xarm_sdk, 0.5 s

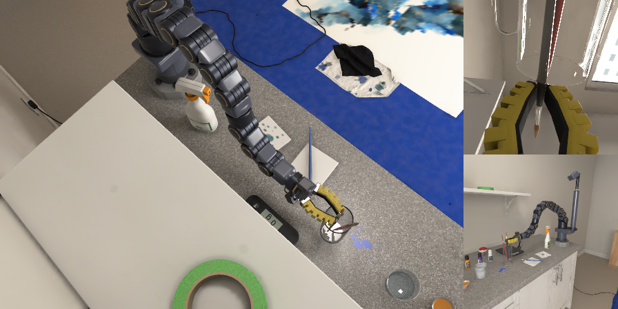R 637 -57 179, 100 2 -4, -2 100 -1, 7. Camera 703 -276 1046, -35 18 -92, 71 70 -13
arm.set_servo_cartesian([636.6, -57.3, 179.2, -166.7, 87.6, -165.7])
arm.set_gripper_position(72)

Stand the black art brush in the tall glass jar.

arm.set_servo_cartesian([637.1, -58.6, 166.8, -165.4, 87.0, -164.4])
arm.set_gripper_position(245)
